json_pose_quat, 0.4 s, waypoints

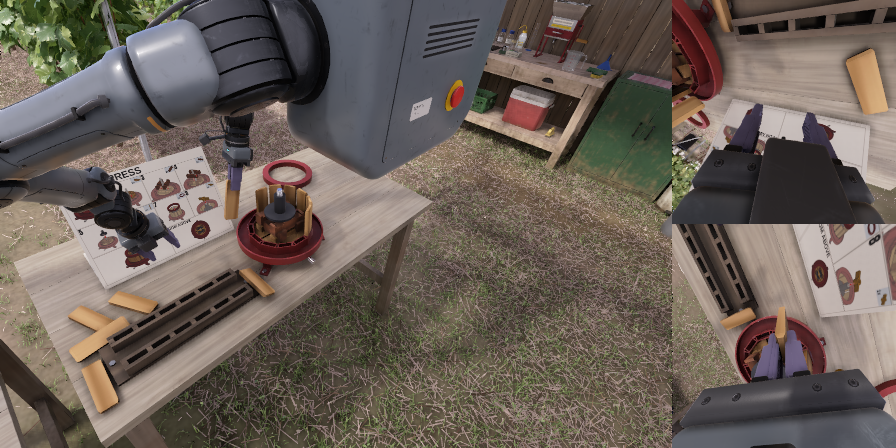R 471 12 1013, -10 25 -96, 97 -21 -15, 11. L 443 264 930, 15 -38 -91, 28 90 -33, 59. Base. Camera -317 477 1610, 49 -60 -63, -73 -68 8
{"right": {"position": [0.471, 0.012, 1.013], "rotation": [0.129, -0.776, -0.615, -0.041], "gripper": 0.011}, "left": {"position": [0.443, 0.264, 0.930], "rotation": [0.099, 0.126, 0.970, -0.185], "gripper": 0.059}, "base": [0.000, 0.000, 0.000]}

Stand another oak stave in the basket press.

{"right": {"position": [0.483, -0.014, 1.007], "rotation": [0.018, -0.554, -0.832, -0.009], "gripper": 0.000}, "left": {"position": [0.454, 0.348, 0.885], "rotation": [0.016, -0.159, 0.986, -0.051]}}
